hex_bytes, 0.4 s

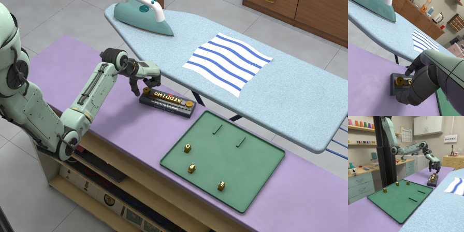R -116 1336 1272, 0 100 0, 78 0 62, 33, tips 19 20 149, 20 92 150, 8 52 90, -13 48 80. Camera 1408, -1 76 65, 100 1 0

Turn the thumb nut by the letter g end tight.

7527157E37E48014AAB5A800800800800800800800800800800800800
